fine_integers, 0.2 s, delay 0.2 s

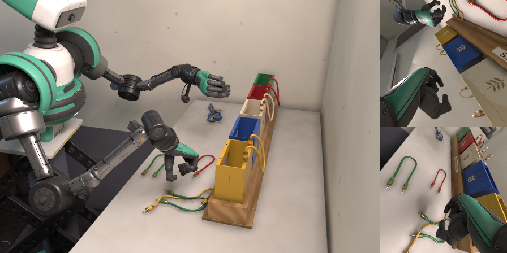R 480 -203 62, 3 -13 -99, 57 82 -9, 10, tips 18 29 106, 18 65 108, 7 43 74, -10 40 66, -22 39 59. L 629 87 231, 99 -9 -11, 9 100 0, 10, tips 18 -29 106, 17 -65 108, 6 -44 74, -10 -40 66, -21 -39 60. Base. Camera 588 -1080 641, -8 90 -42, 100 8 -1
47955,-20310,6161,9092,29307,-1776,1013,1789,2911,10590,1752,6497,10789,662,4349,7404,-987,3990,6573,-2167,3881,5933,62907,8690,23106,697,16795,-687,1036,1752,-2889,10609,1749,-6489,10766,626,-4360,7401,-969,-4042,6589,-2101,-3876,5969,0,0,0

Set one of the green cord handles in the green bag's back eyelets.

47276,-21097,4050,9802,30160,-1907,1028,1766,2836,10621,1751,6491,10783,661,4355,7420,-991,3996,6561,-2146,3883,5938,62905,8700,23100,695,16796,-686,1066,1763,-2914,10614,1744,-6449,10756,620,-4413,7342,-972,-4044,6545,-2086,-3924,5932,0,-14,-3
